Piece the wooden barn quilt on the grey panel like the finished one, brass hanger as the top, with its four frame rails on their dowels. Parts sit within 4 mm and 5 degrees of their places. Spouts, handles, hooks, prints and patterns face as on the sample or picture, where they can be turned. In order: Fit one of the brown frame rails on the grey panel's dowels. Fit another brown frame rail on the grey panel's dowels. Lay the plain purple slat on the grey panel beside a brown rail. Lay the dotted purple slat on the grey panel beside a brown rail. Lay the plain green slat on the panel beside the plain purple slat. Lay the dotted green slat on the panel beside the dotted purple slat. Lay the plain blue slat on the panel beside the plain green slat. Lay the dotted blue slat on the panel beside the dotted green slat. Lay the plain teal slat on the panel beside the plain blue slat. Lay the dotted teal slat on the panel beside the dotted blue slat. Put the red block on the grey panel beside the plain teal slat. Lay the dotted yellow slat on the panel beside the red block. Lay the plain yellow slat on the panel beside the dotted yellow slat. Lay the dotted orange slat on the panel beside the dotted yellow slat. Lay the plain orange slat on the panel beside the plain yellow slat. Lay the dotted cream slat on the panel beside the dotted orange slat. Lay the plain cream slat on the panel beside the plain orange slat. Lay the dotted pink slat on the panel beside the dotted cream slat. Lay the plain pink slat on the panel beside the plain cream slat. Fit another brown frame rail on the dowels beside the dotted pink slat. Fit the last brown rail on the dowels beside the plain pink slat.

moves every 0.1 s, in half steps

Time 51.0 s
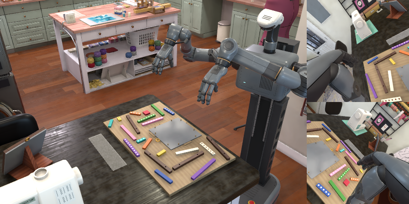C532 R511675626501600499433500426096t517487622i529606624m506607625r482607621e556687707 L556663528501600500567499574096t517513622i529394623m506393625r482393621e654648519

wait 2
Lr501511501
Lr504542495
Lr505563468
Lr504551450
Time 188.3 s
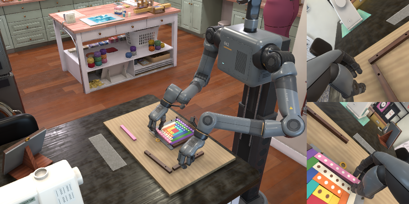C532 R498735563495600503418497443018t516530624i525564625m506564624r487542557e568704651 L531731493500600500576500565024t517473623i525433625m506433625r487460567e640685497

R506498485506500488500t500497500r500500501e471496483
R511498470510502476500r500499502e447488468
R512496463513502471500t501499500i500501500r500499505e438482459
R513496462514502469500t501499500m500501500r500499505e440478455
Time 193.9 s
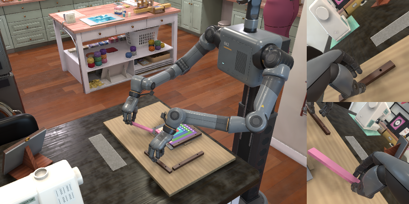C532 R463730576498600496452496412013t517533623i525562624m506562624r487542557e538688663 L498735509500600500576500564024t517473623i525433625m506433625r487460567e606687508

R539500495499464497500
R540500496500464500500
R540500496500464500500
R539498495501464498500
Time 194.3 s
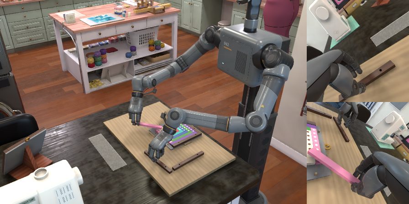C532 R472730575499600496478496403013t517533623i525562624m506562624r487542557e537686666 L498735509500600500576500564024t517473623i525433625m506433625r487460567e606687508

R537498494501464498500
R539500495500462500500
R539500495498462499500
R539500495499464497500
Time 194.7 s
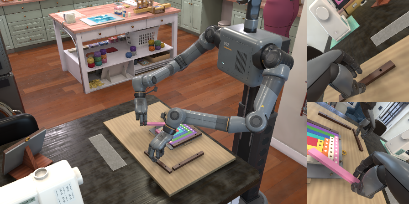C532 R480730574500600496506496400013t517533623i525562624m506562624r487542557e535684667 L498735509500600500576500564024t517473623i525433625m506433625r487460567e606687508

R539500495501464498500
R539500495500464500500
R539500495500464500500
R540500496501464498500
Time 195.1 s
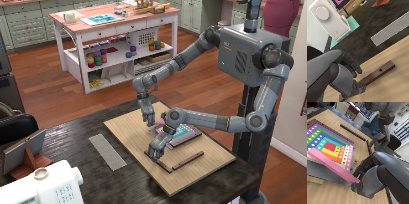C532 R489730573501600496533496406013t517533623i525562624m506562624r487542557e533683666 L498735509500600500576500564024t517473623i525433625m506433625r487460567e606687508

R539502495501466498500
R530506495500468500500
R520508497500474500500
R510504498500486500500
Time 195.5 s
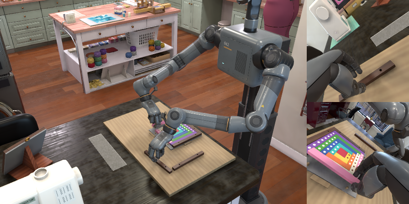C532 R495731572502600497554496416013t517533623i525562624m506562624r487542557e532682664 L498735509500600500576500564024t517473623i525433625m506433625r487460567e606687508

R504500500501496498500
hold
R500500500
R498500499499500502500
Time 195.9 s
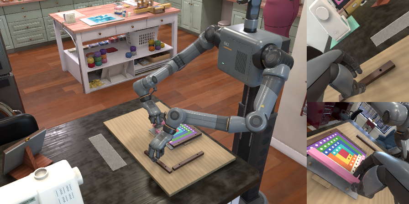C532 R496731572503600497556496417013t517533623i525562624m506562624r487542557e531682663 L498735509500600500576500564024t517473623i525433625m506433625r487460567e606687508

R496498495496498507500
R491496495492496512500
R495502497
R498508499498500504500t501507498i500496499m500497499r500501500
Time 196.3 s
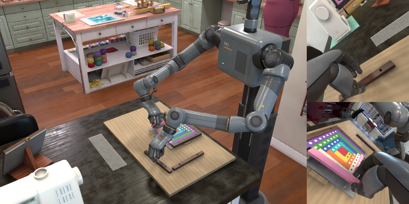C532 R495731571497600493557496418013t517533623i525562624m506562624r487542557e532683664 L498735509500600500576500564024t517473623i525433625m506433625r487460567e606687508

R502514501t500502500i500499500m500499500
R504516502t500499500i500501500m500501500r500499500
R504512502t500499500i500501500m500501500r500499500
Rt500498500i500502500m500502500
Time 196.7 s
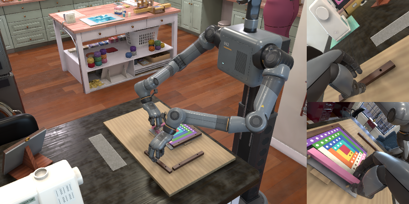C532 R495734571497600493557496418016t517531624i525563625m506563624r487542557e533683664 L498735509500600500576500564024t517473623i525433625m506433625r487460567e606687508

R502502501t500498500i500503500m500503500
R503500504498500499500t500497500
R517498515489500490500i500502500m500502500r500499504
R530496529481500481500t500498500r500499505
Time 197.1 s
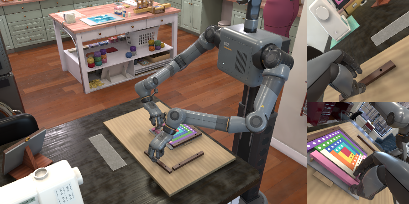C532 R497734572500600490557492418021t517528624i525566625m506566624r487541558e534684666 L498735509500600500576500564024t517473623i525433625m506433625r487460567e606687508

R535496536476500476500i500501500m500501500r500499506
R534496538476500476500t500499500r500500506
R537498537476498476500
R534500534478498477500 L501502498
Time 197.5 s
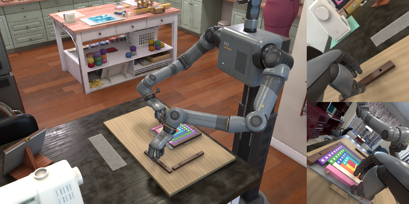C532 R506733581519594470554465423023t517527623i525567625m506567624r487541566e542687674 L498735509500600500576500564024t517473623i525433625m506433625r487460567e606687508

R522508518487500486500r500500501 L501514498
R511516501497500494500 L500524500
R507514490 L500526500
R508504488500500500500 L500522500t500498500i500504500m500503500
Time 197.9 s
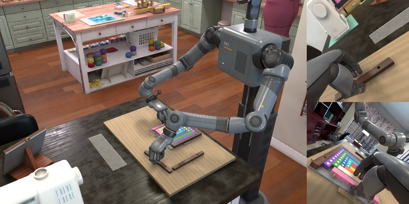C532 R509735581523591467552460425023t517527623i525567625m506567624r487540566e545688675 L498740509500600500576500564024t517473623i525433625m506433625r487460567e606688509

R507500490 L500514500t500495500i499506500m500505500
R506498497 L502506501i499506500m500505500
R499484506 Lt500496500i499506500m500505500
R493472514 Lt500501500i500502500m500503500
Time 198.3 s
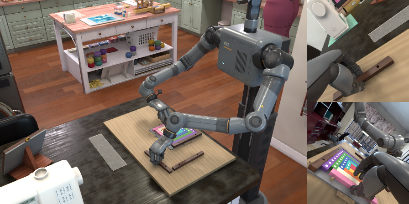C532 R509733581523591467552460425024t517527624i525567625m506567624r487540566e545688675 L498741509500600500576500564015t517470624i525439625m506439625r487460567e606689510

R488474519504510500500 Lt500496499i500502499m500501499
R487480525511518501500 L500496500t501491497i500503498m500502498r500500497
R485480537514526503500 L500484500t501488497i500505498m500503498
R481474551516530504500 L501470503t501490497r500500497
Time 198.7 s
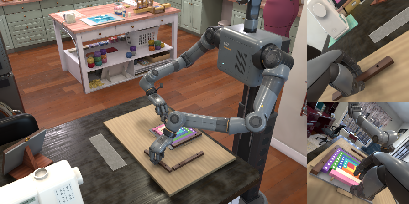C532 R506728588517594471540467414024t517527624i525567625m506567624r487540566e547686682 L498739509500600500576500565013t517468623i525439625m506439624r487460564e606688509

R480472555516532504500 L503464520501502498500t501491498m500504499r500500497
R478472556516532504500 L504466540505504496500r500500497
R476472555516532504500 L506476566505506496500r500500497
R474472554519532503500 L509486588503506495500e488506519
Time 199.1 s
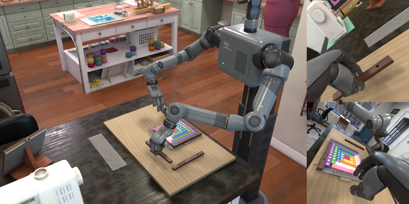C532 R501722600508598480518479404024t517526624i525567625m506567624r487540566e553680693 L499733520503600503578496562013t517468623i525439625m506439624r487460560e606689511

R476472555519532503500e516462544 L510496598504506493500m500504498r500499497
R476472555516532504500e517462540 L510498598505506494500
R476472555516532504500 L512502599505506494500
R478474552516532504500 L512508594504506493500r500499498
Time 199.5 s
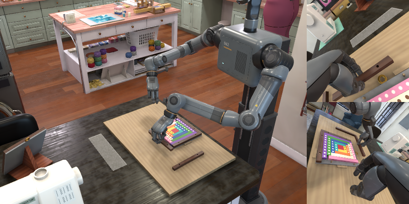C532 R495716613503600492494492401024t517526624i525567625m506567624r487540566e557672702 L502733542508600506581491558013t517468623i525439625m506439624r487459558e602691517

R482480540516528504500 L509510574505506496500
R486486527512522502500 L506510550505504496500
R494492512508514502500 L502508526
hold
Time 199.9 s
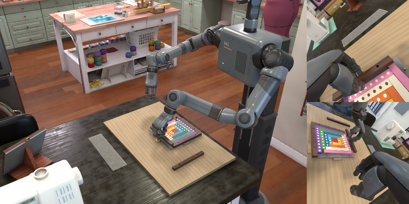C532 R493714618500600499480499402024t517526624i525567625m506567624r487540566e559668705 L503734551510599508582487556013t517468623i525439625m506439624r487458556e600692522

R500500500
hold
R501500498498498499500
R499504484494490499500
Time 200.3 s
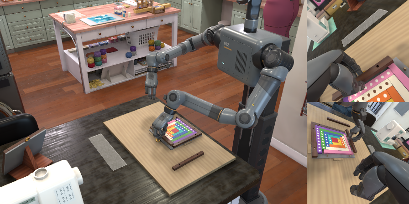C532 R493714618501600499480499402024t517527624i525567625m506567624r487540566e559668705 L503734551510599508582487556013t517468623i525439625m506439624r487458556e600692522

R499512468490480497500 L502498496
R498520443488474498500 L509492487
R497526424484470496500 L518488473
R498526416482468495500 L530490455
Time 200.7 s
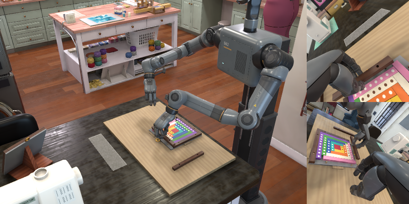C532 R492719604504599488501488401024t517527624i525567625m506567624r487540566e552673698 L506732547510599508582487556013t517468623i525439625m506439624r487458556e603693520

R499526414484468496500 L540494440e546502459
R499526414483468498500 L546496434e552498455
R498526416481468497500 L545498435
R498528418481468497500 L534498448
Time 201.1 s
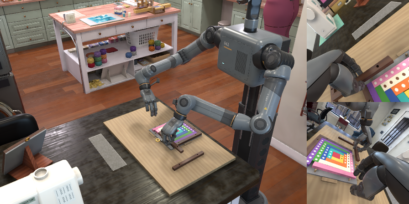C532 R492724585511597477525475406024t517527624i525567625m506567624r487540566e542680683 L515732533510599508582487556013t517468623i525439625m506439624r487458556e613693512

R498528418484468496500 L522496466
R498528418484468496500 L511496483
R497526419483468498500
R497522436485472499500
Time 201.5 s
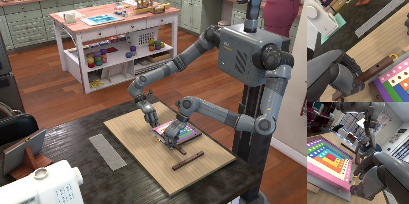C532 R492730567520593469546463419024t517527624i525567625m506567624r487540566e533684663 L517731530510599508582487556013t517468623i525439625m506439624r487458556e617693509

R498516456488478498500
R499518479492488498500
R500522496
R501518503
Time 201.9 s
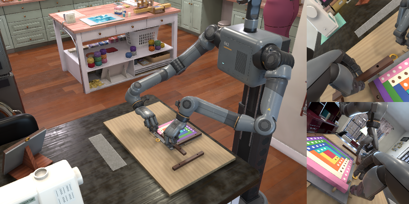C532 R491734563524591466552459425024t517526624i525567625m506567624r487540566e530684653 L517731530510599508582487556013t517468623i525439625m506439624r487458556e617693509

R501510503502500501500
R508506506 L500500500
R513502509
R512500511
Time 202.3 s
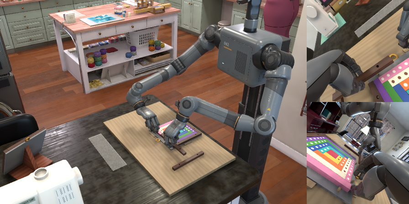C532 R493735564523592467552460425024t517527623i525567625m506567624r487540566e531685654 L517731530510599508582487556013t517468623i525439625m506439624r487458556e617693509

R508496506
R496486498
R489476494500502500500
R491474509504510500500
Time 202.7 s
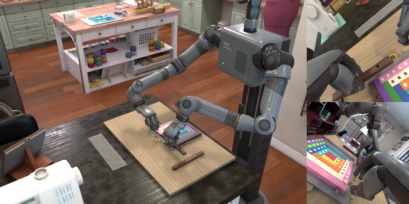C532 R492731564523592467551460424024t517527623i525567625m506567624r487540566e531684655 L517731530510599508582487556013t517468623i525439625m506439624r487458556e617693509

R498478530510518503500 L499500502
R502478557514526503500 L494500511
R503476576516530504500 L489500521
R503474585516532504500 L478502534
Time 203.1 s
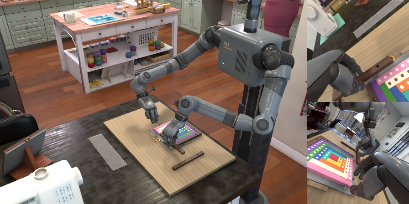C532 R493727578514595474535470411024t517527623i525567625m506567624r487540566e536684670 L515732533510599508582487556013t517468623i525439625m506439624r487458556e615693511

R503472585516532504500 L470502545
R502472582517532502500 L467502546
R501472581517532502500 L467500546
R501472581517532502500 L467502546502502501500
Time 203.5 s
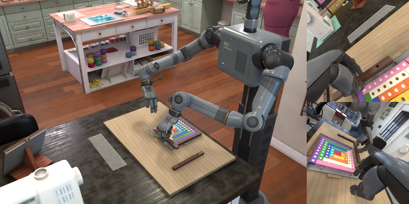C532 R493721596507598483512483402024t517527623i525567625m506567624r487540566e545678689 L508732543511599508582487556013t517468623i525439625m506439624r487458556e607693517

R502470582517532502500 L467506546e464494522
R502470582516532504500 L476510537
R502472580518530505500 L483510525
R502478562516528504500 L492508512
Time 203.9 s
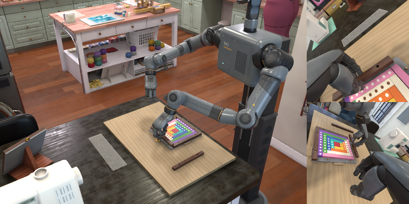C532 R493715614501600495489495401024t517527623i525567625m506567624r487540566e555669703 L503734551511599508582487555013t517468623i525439625m506439624r487458556e601692521

R501486541512522502500
R499494520507512499500
R499498506503504499500 L500500500
hold
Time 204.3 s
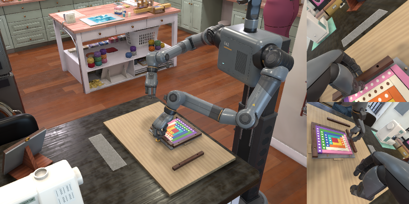C532 R493714618501600499480499402024t517527623i525567625m506567624r487540566e558666706 L503734551510599508582487555013t517468623i525439625m506439624r487458556e601692522

hold
L500504500
L499506502
R501500498 L501508503
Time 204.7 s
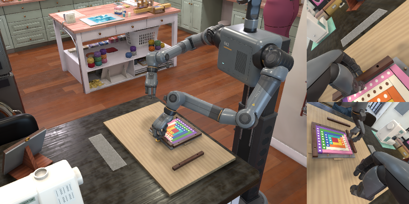C532 R493714618501600499481499402024t517527623i525567625m506567624r487540566e558666706 L503735551510599508582487555013t517468623i525439625m506439624r487458556e601692522

L500506500
L500504500
L501502503
L501502503
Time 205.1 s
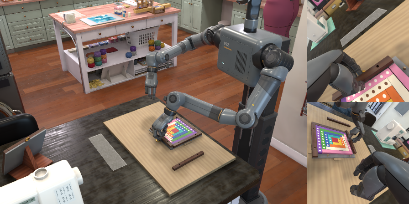C532 R493714618501600499481499402024t517527623i525567625m506567624r487540566e558666706 L503736551510599508582487555013t517468623i525439625m506439624r487458556e601692522

L502504501
L501506498
L501506498
L500504500
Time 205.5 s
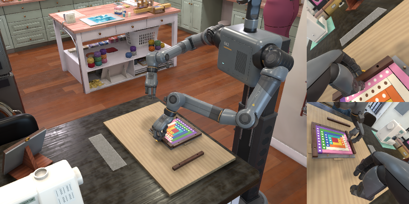C532 R493714618501600499481499402024t517527623i525567625m506567624r487540566e558666706 L503737551510599508582487555013t517468623i525439625m506439624r487458556e601692522

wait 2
Lt501495499i500503499m500502500
L500500500t500501500i500501500m500501500
Li500499500m500499500
Lt500502500i500498500m500498500
Lt500502500i500497500m500497500
L500496500t500503500i500497500m500497500
L500486500t500503500i500497500m500497500
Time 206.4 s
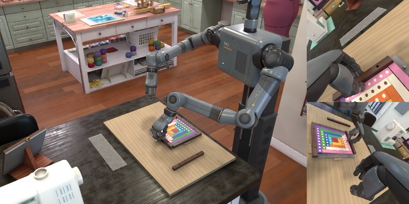C532 R493714618501600499481499402024t517527623i525567625m506567624r487540566e558666706 L503737551510599508582487555019t517472623i525436625m506436625r487458556e601692522

L500474500i500497500r500501504
L500472500r500502506
L500476504499500502500m500499500r500502506
L494488529496500503500r500500506e485492503
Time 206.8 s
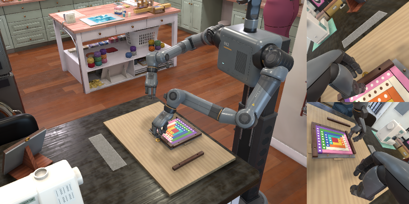C532 R493714618501600499481499402024t517527623i525567625m506567624r487540566e558666706 L503732551510599508582487555024t517474623i525433625m506434625r487460562e600692522

L488498554495500506500r500500504e470484505
L484502566494500508500r500500503e467486517
L484506562495498506500
L491510540497500505500
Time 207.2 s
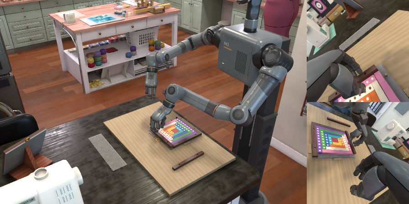C532 R493714618501600499481499402024t517527623i525567625m506567624r487540566e558666706 L500732564505600504582494556024t517474623i525433625m506433625r487460566e594690526

L500516513499500502500
L504514500
L504512500
L504524500
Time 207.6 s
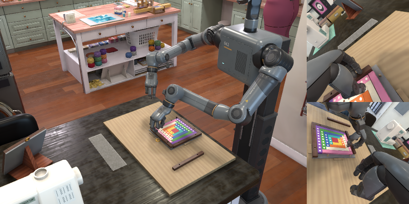C532 R493714618501600499481499402024t517527623i525567625m506567624r487540566e558666706 L500734566504600503583495556024t517474623i525433625m506433624r487460566e594690527

L503536499
L503534499m500498501
Li500496501
Li500495501m500496502
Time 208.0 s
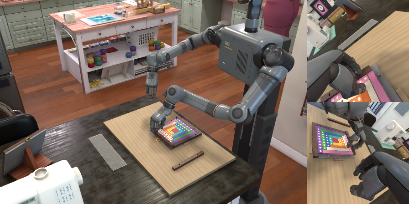C532 R494714618501600499481499402024t517527623i525567625m506567624r487540566e558666706 L500735566502600503583497556021t517474623i525436623m506436623r487460566e594690528

L504526497i500494502
L505508496m500495502
L510492489i501493503m500494503
L526484459i501494502
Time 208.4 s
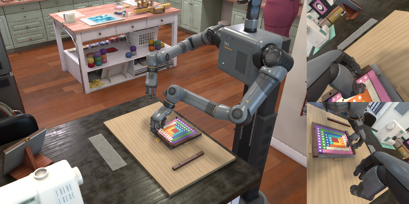C532 R493714618501600499481499402024t517527623i525567625m506567624r487540566e558666706 L501735566504600503583495556025t517474623i525432625m506432625r487460566e595691527

L546480429m500499501
L558486415i500502499m500502499
L558494418i500503499
L544504437i500503499m500502499
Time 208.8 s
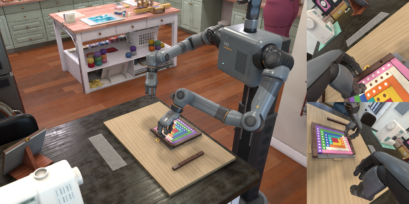C532 R493714618501600499481499402024t517527623i525567625m506567624r487540566e558666706 L511732549504600504582495556026t517474623i525431625m506432625r487460566e608693516

L527514460
L512532481
L503542495
L502530501
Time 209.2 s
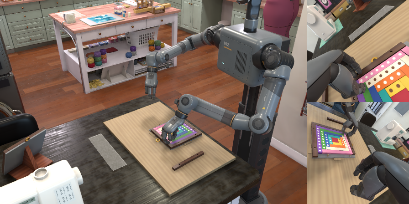C532 R493714618501600499481499402024t517527623i525567625m506567624r487540566e558666706 L514736543503600503582496556023t517474623i525434624m506434624r487460566e614694513

L505518503
L504498502
L505478498500502496500m500499501
L509472487501512498500
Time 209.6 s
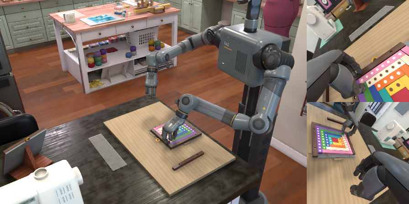C532 R493714618501600499481499402024t517527623i525567625m506567624r487540566e558666706 L515735543504600503583495556025t517474623i525433625m506433625r487460566e614694513

L520480470500522500500
L535490446500530500500m500501500e553474442
L544494428502536501500e570462430
L548498421502538501500e579454430
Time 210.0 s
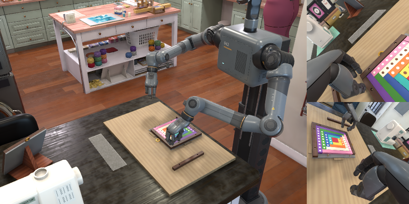C532 R493714618501600499481499402024t517527623i525567625m506567624r487540566e558666706 L522732533504600503593495537024t517474623i525433625m506433625r487460566e624688501

L548502421501540503500
L547504423499538502500
L547506427500536500500
L537512441502534501500
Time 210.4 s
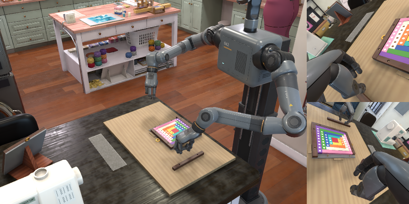C532 R493714618501600499481499402024t517527623i525567625m506567624r487540566e558666706 L532733516504600501600496509024t517474623i525433625m506433625r487460566e640676489

L527516457502528501500
L512510477500516500500
hold
hold
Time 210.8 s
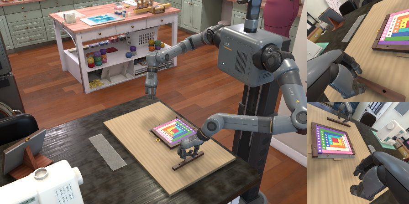C532 R493714618501600499481499402024t517527623i525567625m506567624r487540566e558666706 L535735510503600502600497495024t517474623i525433625m506433625r487460566e644670485

hold
L502492501500510500500
L502484501499522502500
L501484498499530502500
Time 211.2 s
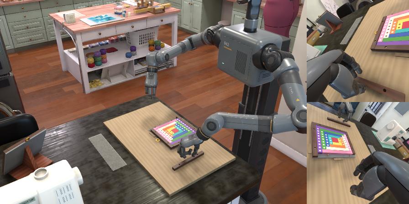C532 R493714618501600499481499402024t517527623i525567625m506567624r487540566e558666706 L535733510503600501599497490024t517474623i525433625m506433625r487460566e643667484

L500492500502534501500
L500498500502536501500
L500498500500536500500
L500500500500536500500
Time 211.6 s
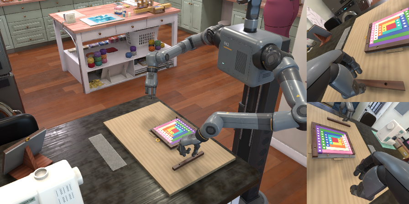C532 R493714618501600499481499402024t517527623i525567625m506567624r487540566e558666706 L535732510502600501594498465024t517474623i525433625m506433625r487460566e640660480

L500500500500536500500
L502500501500538500500
L500500500501538503500
L500504500501536503500
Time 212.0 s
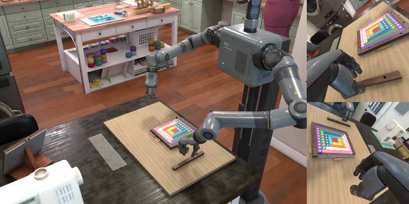C532 R493714618501600499481499402024t517527623i525567625m506567624r487540566e558666706 L535732510501600500578499438024t517474623i525433625m506433625r487460566e636657479

L502508501500536500500
L500512500500532500500
L500514500502526501500
L499510502502516501500e487500500
